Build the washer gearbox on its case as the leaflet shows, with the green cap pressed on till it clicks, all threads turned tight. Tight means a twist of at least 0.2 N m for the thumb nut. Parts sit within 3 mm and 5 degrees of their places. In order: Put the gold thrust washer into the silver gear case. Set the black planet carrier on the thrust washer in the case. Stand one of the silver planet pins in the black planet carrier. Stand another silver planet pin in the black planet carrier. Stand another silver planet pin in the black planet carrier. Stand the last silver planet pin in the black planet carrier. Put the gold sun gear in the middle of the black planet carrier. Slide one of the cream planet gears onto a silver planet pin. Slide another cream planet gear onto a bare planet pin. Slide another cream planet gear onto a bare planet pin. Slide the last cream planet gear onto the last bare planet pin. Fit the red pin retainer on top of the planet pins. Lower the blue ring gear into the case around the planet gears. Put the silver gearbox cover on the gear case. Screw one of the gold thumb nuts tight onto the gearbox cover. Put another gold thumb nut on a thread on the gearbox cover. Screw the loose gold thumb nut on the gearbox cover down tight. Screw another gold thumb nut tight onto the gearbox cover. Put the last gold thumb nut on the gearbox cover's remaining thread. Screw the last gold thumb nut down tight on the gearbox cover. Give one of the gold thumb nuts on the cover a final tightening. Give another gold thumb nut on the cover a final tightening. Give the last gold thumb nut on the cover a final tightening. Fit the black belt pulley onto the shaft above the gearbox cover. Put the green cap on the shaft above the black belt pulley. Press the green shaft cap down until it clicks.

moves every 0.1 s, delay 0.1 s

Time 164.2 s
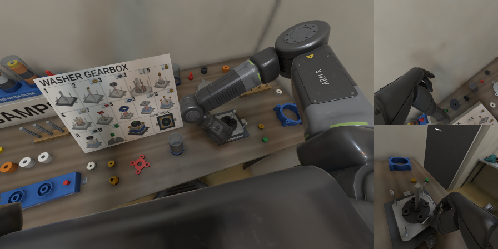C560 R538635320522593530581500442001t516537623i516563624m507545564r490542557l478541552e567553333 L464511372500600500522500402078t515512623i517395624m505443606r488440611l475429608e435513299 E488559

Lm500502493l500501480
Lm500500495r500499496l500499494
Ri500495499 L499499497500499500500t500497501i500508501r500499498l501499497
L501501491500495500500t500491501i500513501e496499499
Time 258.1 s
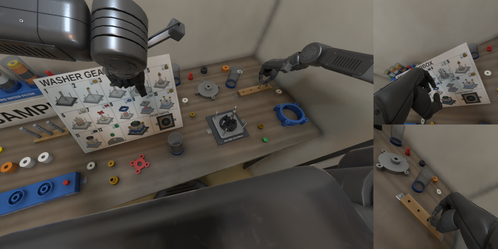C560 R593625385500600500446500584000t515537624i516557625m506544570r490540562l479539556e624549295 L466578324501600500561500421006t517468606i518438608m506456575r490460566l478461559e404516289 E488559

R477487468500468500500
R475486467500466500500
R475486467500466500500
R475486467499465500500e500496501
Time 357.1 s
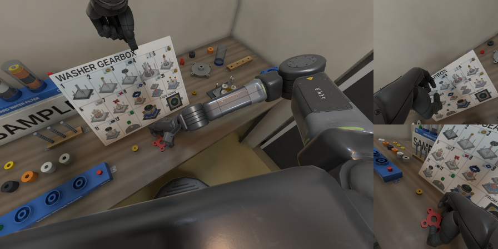C560 R474637310480594472418500558031t516515608i516579608m506544574r490540566l478539560e577569329 L462558344501600500561500421006t517468606i518438608m506456575r490460566l478461559e407511287 E488559

hold
R500499499
hold
R500501499
R500505499500499500500
R500511498
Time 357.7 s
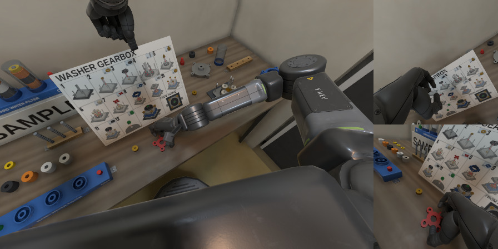C560 R474637310480594472418500558031t516515608i516579608m506544574r490540566l478539560e577569329 L462558344501600500561500421006t517468606i518438608m506456575r490460566l478461559e407511287 E488559

R500514498
R500515499
R500512500
R500508499
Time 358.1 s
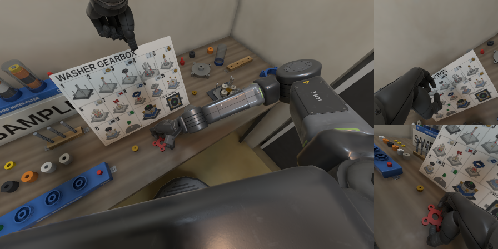C560 R474641310481594472418500557031t516515608i516579608m506544574r490540566l478539560e577572328 L462558344501600500561500421006t517468606i518438608m506456575r490460566l478461559e407511287 E488559

hold
hold
R499501499t500503499i500497500
Rt501505499i501495500
hold
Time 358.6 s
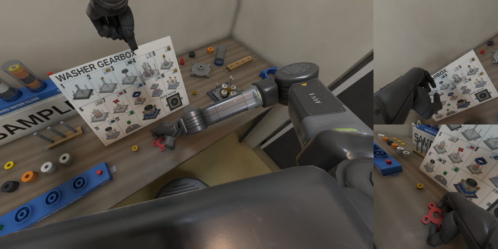C560 R474644310481594472418500557030t516515607i516578608m506543574r490540566l478539560e576574328 L462558344501600500561500421006t517468606i518438608m506456575r490460566l478461559e407511287 E488559

Rt501505500i501495500
Rt500501500i500499500
Rt500502499i500497499m500500499r500500499l501500499
Rt499503499i500496498m500500497r500500497l501500497
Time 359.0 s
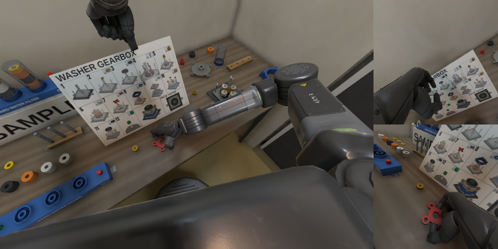C560 R474644310481594472418500557025t517519607i517574608m506543574r490540566l478539560e576574328 L462558344501600500561500421006t517468606i518438608m506456575r490460566l478461559e407511287 E488559

Rt500503499i500496499
Rm500500497r500500497l500500497
Rm500500497r500500497
Rt500501500i500498500m500500497r500500497l500500498
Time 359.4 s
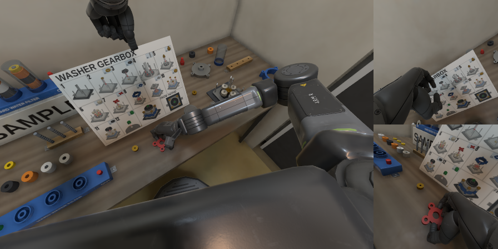C560 R474644310481594472418500557024t516520606i517573607m506544571r490540563l479539557e576574328 L462558344501600500561500421006t517468606i518438608m506456575r490460566l478461559e407511287 E488559

Rm500500497r500501498l500501498
R500494499m500500499l500501499
R501485500
R503474502500501501500
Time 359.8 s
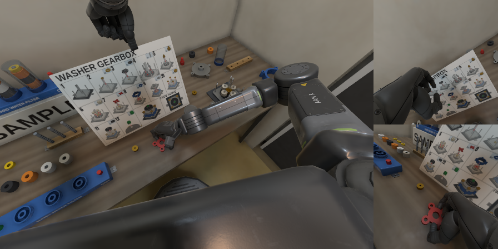C560 R474643310481594472418500557024t517520607i516574608m506544568r490541560l478540554e576574328 L462558344501600500561500421006t517468606i518438608m506456575r490460566l478461559e407511287 E488559

R508465505500503500500e511474503
R514457510500506500500e517467501
R520449516500508500500e524460498
R528448523500512500500e534460492
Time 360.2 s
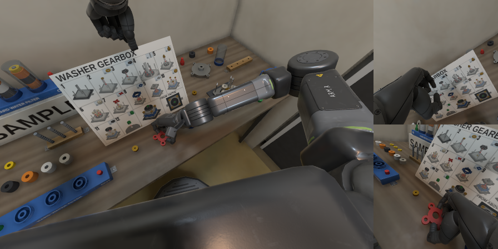C560 R477632312479594473420500560024t517520607i516574608m506544568r490541560l478540554e580566328 L462558344501600500561500421006t517468606i518438608m506456575r490460566l478461559e407511287 E488559

R537453528500515500500
R544465534500518500500
R550479540500521500500t500503499i501496499
R553490543500522499500
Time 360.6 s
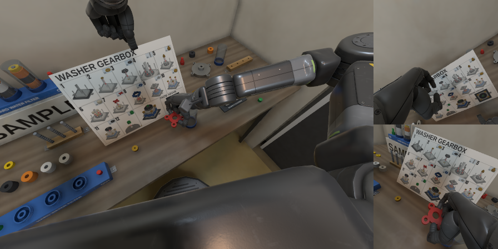C560 R490615323474594477433499574024t517520607i516574608m506544568r490541560l478540554e596552323 L462558344501600500561500421006t517468606i518438608m506456575r490460566l478461559e407511287 E488559

R555494544500523499500e540494468
R555494544500523500500e535493468
R554494544500523500500
R554494544500523500500
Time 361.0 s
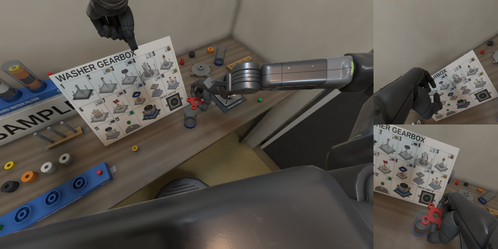C560 R512612342468594487461500592023t517520606i517573608m506544568r490541560l478540554e611550311 L462558344501600500561500421006t517468606i518438608m506456575r490460566l478461559e406511287 E488559

R554494544500523499500
R554494544500523499500
R553494543500523499500
R550494541501521500500e507497489
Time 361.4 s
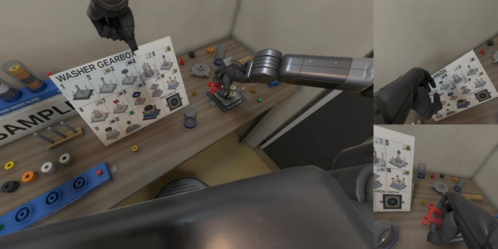C560 R532610360466594496490501599023t517520606i517573608m506544568r490541560l478540554e620550302 L462558344501600500561500421006t517468606i518438608m506456575r490460566l478461559e406511287 E488559

R546496537501520500500
R537499530501516500500
R525506520500511499500
R514507511500507499500
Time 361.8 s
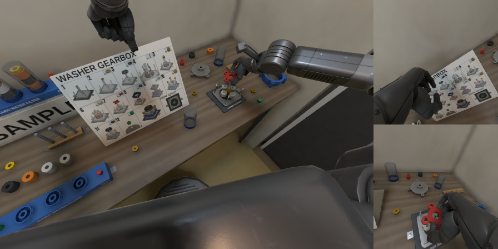C560 R547610373465594504512500599023t517520606i517573608m506544568r490541560l478540554e622550298 L462558344501600500561500421006t517468606i518438608m506456575r490460566l478461559e406511287 E488559

R505504504
hold
R499499499
hold
hold
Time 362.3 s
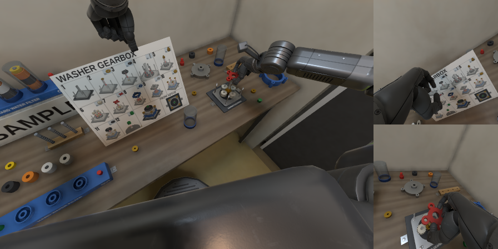C560 R551612377466594506518500598023t517520606i517573608m506544568r490541560l478540554e622551299 L462558344501600500561500421006t517468606i518438608m506456575r490460566l478461559e406511287 E488559

R499501498
R499504498501501501500
R499505498
R500505499
R499504499
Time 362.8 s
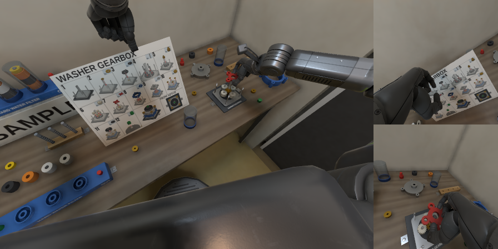C560 R551614377466594507519500598023t517520606i517573608m506544568r490541560l478540554e622551299 L462558344501600500561500421006t517468606i518438608m506456575r490460566l478461559e406511287 E488559

R499504499
R499502499
hold
hold
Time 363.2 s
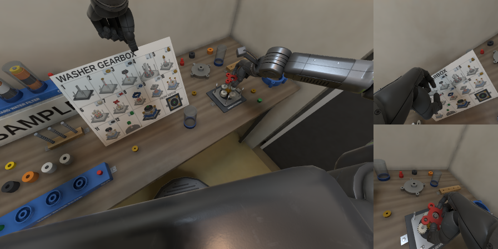C560 R551615377466594507519500598023t517520606i517573608m506544568r490541560l478540554e622552299 L462558344501600500561500421006t517468606i518438608m506456575r490460566l478461559e406511287 E488559

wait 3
R499498498
hold
hold
R499498499
hold
hold
R499503499
R499509499
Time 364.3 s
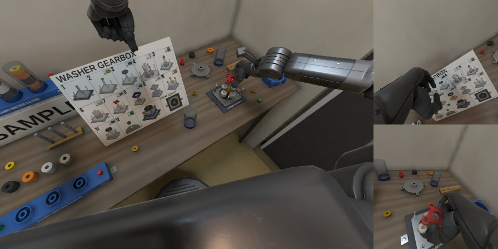C560 R551615376466594507519500598023t517520606i517573608m506544568r490541560l478540554e622552299 L462558344501600500561500421006t517468606i518438608m506456575r490460566l478461559e406511287 E488559

R499516499499500500500
R499519499
R500519499
R499517499
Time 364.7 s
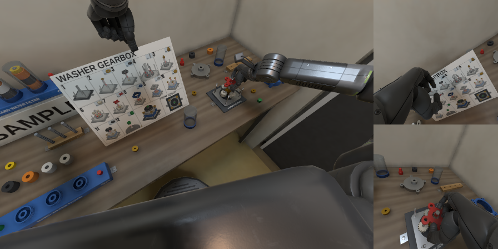C560 R551622376465594506519501598023t517520606i517573608m506544568r490541560l478540554e621554300 L462558344501600500561500421006t517468606i518438608m506456575r490460566l478461559e406511287 E488559

R499513499
R499510498
hold
R500501499
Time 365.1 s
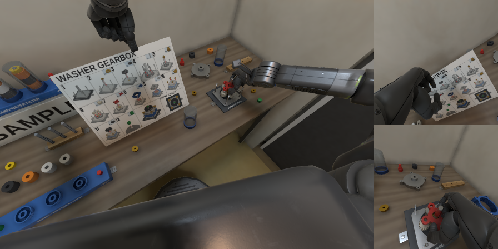C560 R551627376465594506519501598023t517520606i517573608m506544568r490541560l478540554e620556301 L462558344501600500561500421006t517468606i518438608m506456575r490460566l478461559e406511287 E488559

hold
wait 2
R499501499
R499504499e499499502
R500505499e499499502
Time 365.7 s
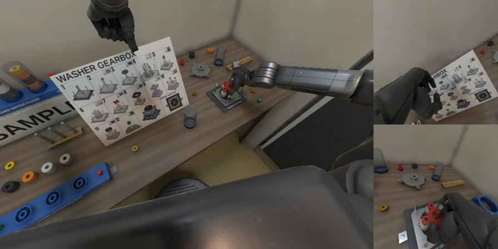C560 R551628376465594506519500598023t517520606i517573608m506544568r490541560l478540554e620556301 L462558344501600500561500421006t517468606i518438608m506456575r490460566l478461559e406511287 E488559

R500503499
R499502499
R499502499
R499502499
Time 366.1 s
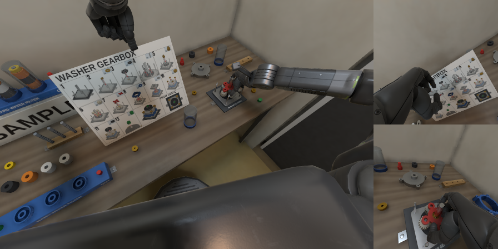C560 R551629376465594506519500598023t517520606i517573608m506544568r490541560l478540554e620555302 L462558344501600500561500421006t517468606i518438608m506456575r490460566l478461559e406511287 E488559

hold
hold
hold
R500500499
R500502499501500500500
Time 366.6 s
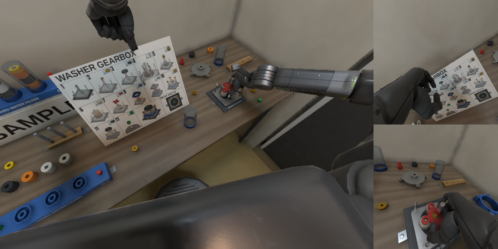C560 R551630376465594506519500598023t517520606i517573608m506544568r490541560l478540554e619556302 L462558344501600500561500421006t517468606i518438608m506456575r490460566l478461559e406511287 E488559

R500503499
R499502499
R499501499
hold
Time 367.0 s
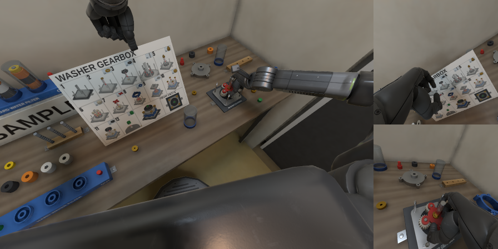C560 R551631376465594507519500598023t517520606i517573608m506544568r490541560l478540554e619556302 L462558344501600500561500421006t517468606i518438608m506456575r490460566l478461559e406511287 E488559

hold
hold
hold
hold
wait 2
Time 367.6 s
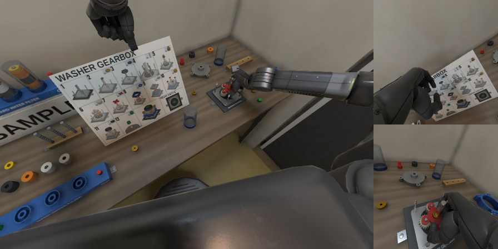C560 R551631376465594507519500598023t517520606i517573608m506544568r490541560l478540554e619556302 L462558344501600500561500421006t517468606i518438608m506456575r490460566l478461559e406511287 E488559

hold
hold
hold
hold
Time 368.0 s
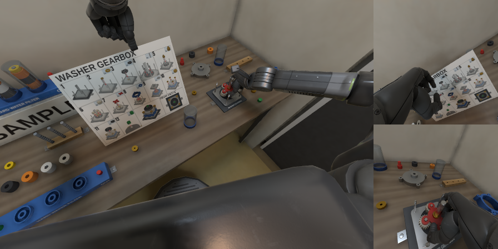C560 R551631376465594507519500598023t517520606i517573608m506544568r490541560l478540554e619556302 L462558344501600500561500421006t517468606i518438608m506456575r490460566l478461559e406511287 E488559

hold
hold
hold
hold
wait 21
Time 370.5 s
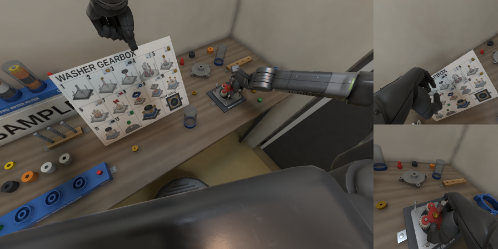C560 R551631376465594507519500598023t517520606i517573608m506544568r490541560l478540554e619556302 L462558344501600500561500421006t517468606i518438608m506456575r490460566l478461559e406511287 E488559

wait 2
Rt500502500m500500499
Rt500501500i500498499
R500499499500500501500t500500499i500501500m500500501
Rt500499500m500500501
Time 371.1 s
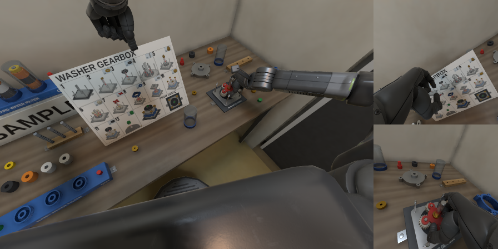C560 R551631376465594507519500598024t517520607i517573608m506544567r490541560l478540554e619556302 L462558344501600500561500421006t517468606i518438608m506456575r490460566l478461559e406511287 E488559

R500498499t499498500i500502500
R499490498t499497500i500502500
R499479499i500502500
R499466499
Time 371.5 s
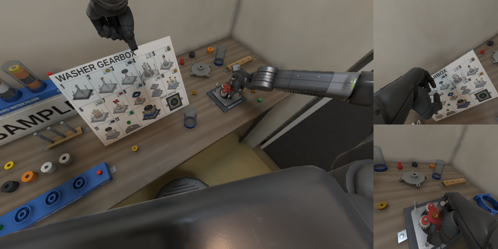C560 R551630376465593507519500598028t516517606i517576608m506544568r490541560l478540554e620556301 L462558344501600500561500421006t517468606i518438608m506456575r490460566l478461559e406511287 E488559

R500459499t500499500m500500502r500500502l500500502
R499455499i499501500m500500504
R499456499m500500505r500500502e505487493
R499461499r500500502l500500502e504486495
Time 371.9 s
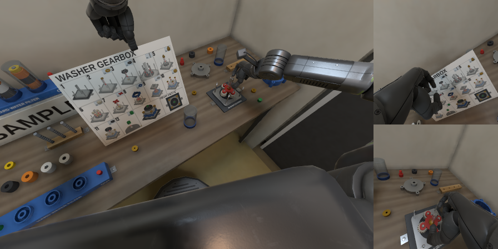C560 R551615376465593507519500598029t516516607i516577608m506544571r490541562l478540556e622552299 L462558344501600500561500421006t517468606i518438608m506456575r490460566l478461559e406511287 E488559

R499468499m500500502r500500502
R499481498r500500502
Rr500500502l500500501
hold
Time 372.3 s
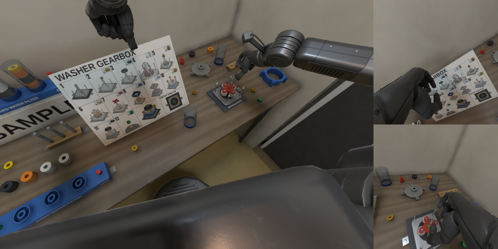C560 R551604376465593507519500598029t516516607i516578608m506543574r490541564l478540558e623548297 L462557344501600500561500421006t517468606i518438608m506456575r490460566l478461559e406511287 E488559

hold
Rl501499501
hold
Rt501500501i500501502
Rt502496508i499506510
Rt502487515i498517516
Rt498477514i499521512
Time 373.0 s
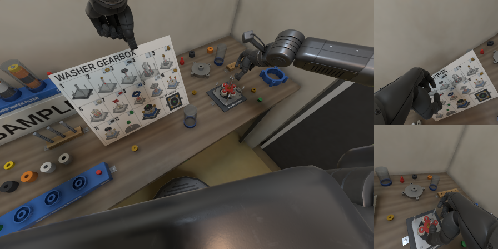C560 R551604376465593507519500598032t517515610i515580612m506543574r490541566l479539559e623548297 L462557344501600500561500421006t517468606i518438608m506456575r490460566l478461559e406510287 E488559

Rt499478507i501515505
Rt499487502i502509500
Rt499495500i501504499
Rt499498499
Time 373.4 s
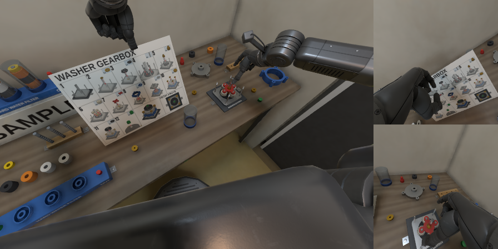C560 R551604376465593507519500598069t516490623i515604624m506543574r490541566l479539559e623548297 L462557344501600500561500421006t517468606i518438608m506456575r490460566l478461559e406511287 E488559

hold
R504500501500501500500
R511502504500504499500
R523506507500509498500
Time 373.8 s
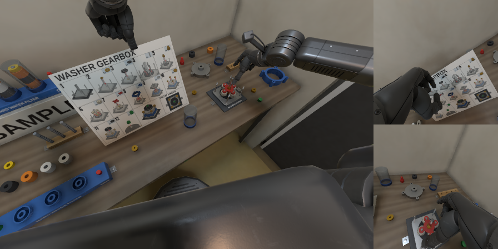C560 R552604376465593507519500598069t516488623i515602625m506543574r490541566l479539559e623548297 L462557344501600500561500421006t517468606i518438608m506456575r490460566l478461559e406511287 E488559

R534509511499514497500
R545513514498519496500
R553515518498522495500
R558517519498524495500
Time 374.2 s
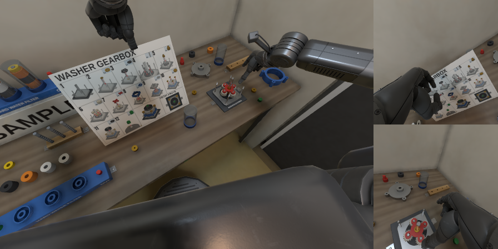C560 R564608381469594511535500594070t515488623i515602625m506543574r490541566l479539559e624549296 L462557344501600500561500421006t517468606i518438608m506456575r490460566l478461559e406511287 E488559

R561517521498524495500e497501505
R561517521497525495500e494501509
R561516522496525495500e490501515
R560517521496525495500e488503517
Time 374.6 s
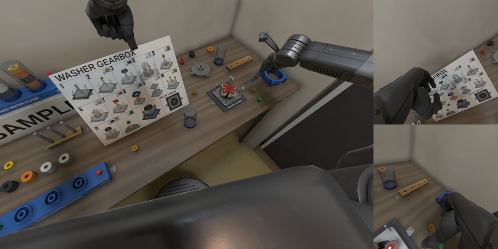C560 R587615390479597516562500578069t515488623i515602625m506543574r490541566l479539559e623550297 L462558344501600500561500421006t517468606i518438608m506456575r490460566l478461559e406511287 E488559

R561517521496524495500e485504520
R558516520496523496500e482506523
R552515518496521497500
R540514514497517497500
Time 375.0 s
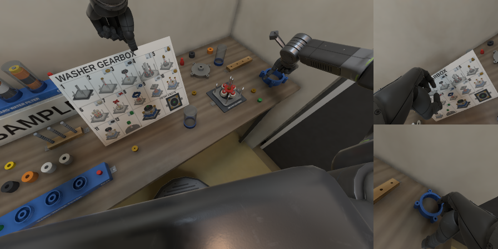C560 R610623398490598515584500555069t515488623i515602625m506543574r490541566l479539559e617552304 L462558344501600500561500421006t517468606i518438608m506456575r490460566l478461559e406511287 E488559

R527514509498512498500
R515511504499507499500
R506506501
hold
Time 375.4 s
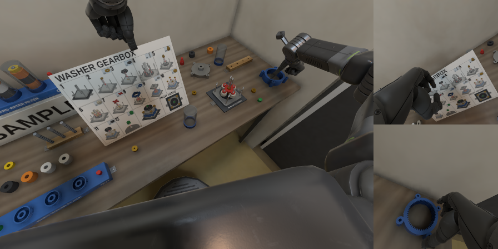C560 R623629403494599513592500539069t515488623i515602625m506543574r490541566l479539559e611555311 L462558343501600500561500421006t517468606i518438608m506456575r490460566l478461559e406511287 E488559

hold
R499498499
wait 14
R499503499
R499508499
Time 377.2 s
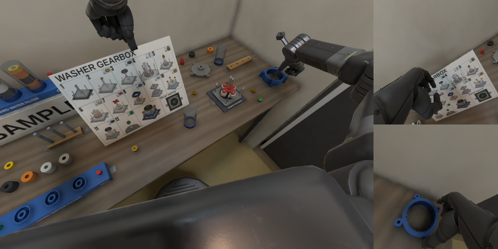C560 R623629403495599513592500538070t515488623i515602625m506543574r490541566l479539559e610556312 L462558343501600500561500421006t517468606i518438608m506456575r490460566l478461559e406511287 E488559

R499513499
R500515499
R500514499
R499511498
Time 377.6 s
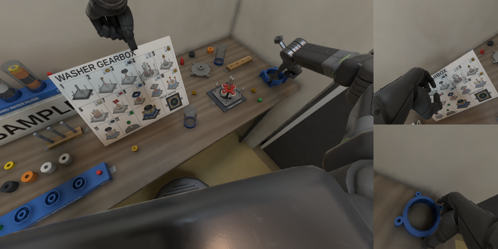C560 R623634403495599513592500538070t515488623i515602625m506543574r490541566l479539559e609558312 L462558344501600500561500421006t517468606i518438608m506456575r490460566l478461559e406511287 E488559

hold
R499501498
R499499499i500503499
hold
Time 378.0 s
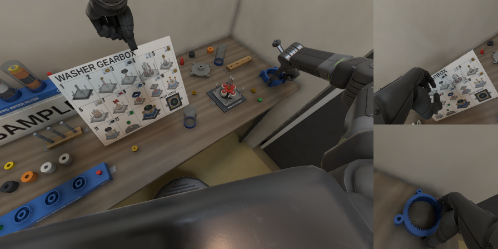C560 R623637403495599513592500538070t515488623i515603624m506543574r490541566l479539559e608560313 L462558343501600500561500421006t517468606i518438608m506456575r490460566l478461559e406511287 E488559

Ri500503499
Rt500510502i500497501
Rt500512502i500496502
Ri500496501
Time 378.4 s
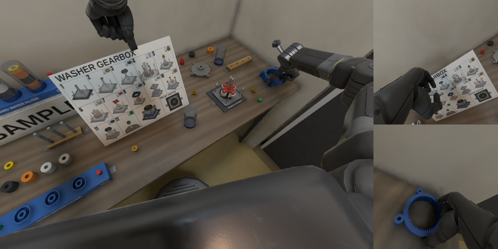C560 R623637403495599513592500538069t515490623i515605624m506543574r490541566l479539559e608560313 L462558344501600500561500421006t517468606i518438608m506456575r490460566l478461559e406511287 E488559

Rt500507501i500495501
Rt500519502i500482504m500500498r500500498l500500498
Rt501533501i500471504m500500497r500500497
Rt502539500i501469503m500500497l501500497
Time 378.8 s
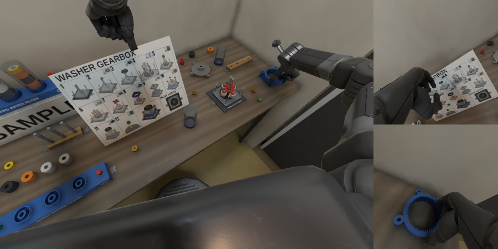C560 R624637403495599513592500538063t515494624i515601625m506544573r490541565l479539559e608560313 L462558343501600500561500421006t517468606i518438608m506456575r490460566l478461559e406511287 E488559

Rm500500497r500500497
Rt502538500i501474502m500500497r500500497l501501498
Rm500500497r500500497l500500498
hold
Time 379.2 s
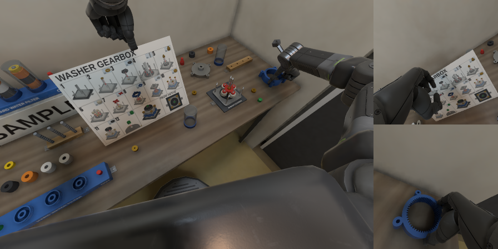C560 R624636403495599514592499538062t515493624i515597626m506544569r490541561l479540556e609560313 L462558344501600500561500421006t517468606i518438608m506456575r490460566l478461559e406511287 E488559

Rt503539500m500500497r500500497l500500498
hold
Rm500500497l500501498
Rm500501498r499501498
hold
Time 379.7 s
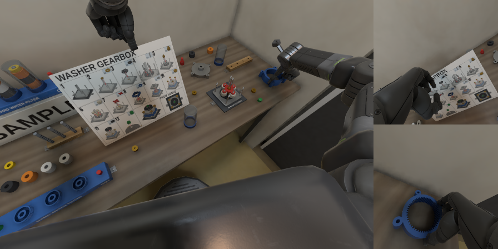C560 R624637403495599514592499538062t515493624i515597626m506544565r491540558l479540553e608560313 L462558344501600500561500421006t517468606i518438608m506456575r490460566l478461559e406511287 E488559

hold
R499491498i500475502m500501499r500502499l500501499
R496481497
R486471492499499500500e510483492
R473467487500498500500e513480488
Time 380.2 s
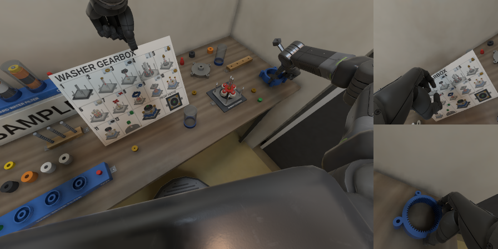C560 R623634403495599513592500538062t515493624i515597626m506545563r490543556l478542551e609558312 L462558344501600500561500421006t517468606i518438608m506456575r490460566l478461559e406511287 E488559

R459463480500496500500e515480486
R449463475500496501500e514485486
R443462473500495501500e511486488
R441462472500495500500e506487493
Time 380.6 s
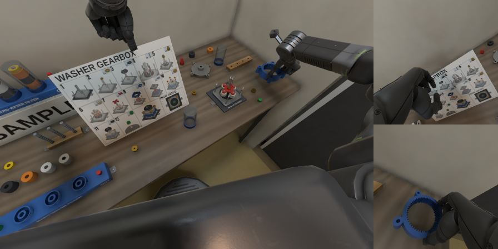C560 R612624398495599513591499541063t515493624i514597626m506545563r490543556l478542551e615551307 L462558343501600500561500421006t517468606i518438608m506456575r490460566l478461559e406511287 E488559

R440461472500495500500e503487496
R440462472500496500500e497488503
R439465471500496501500e494489506
R437469471500495501500e490489511
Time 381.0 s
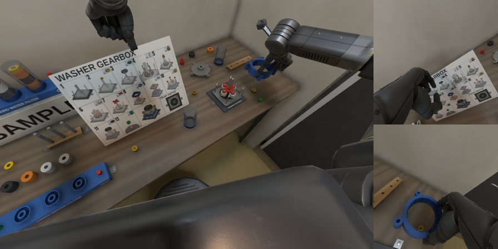C560 R588608386494599513588499547063t515493624i514597626m506545563r490543556l478542551e616546306 L462558344501600500561500421006t517468606i518438608m506456575r490460566l478461559e406511287 E488559

R437477471499495501500e485491515
R441485472499495500500t503540499i501476502e483493518
R451496477500496500500e482496518
R463507483500497500500e485500514
